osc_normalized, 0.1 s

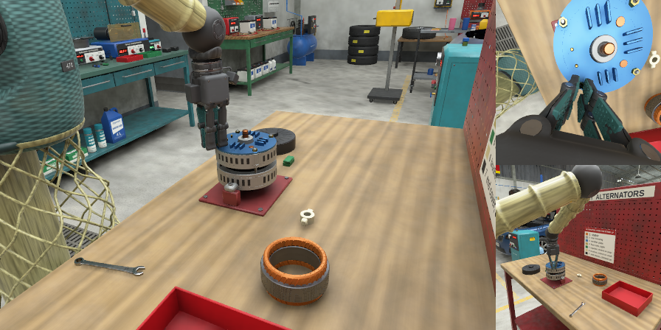R 650 -236 150, 1 0 -100, 61 -79 1, 9. Camera 802 -954 424, -10 90 -42, 100 9 -4

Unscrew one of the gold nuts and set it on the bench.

[0.011, -0.006, 0.000, -0.001, 0.004, 0.275, 0.89]
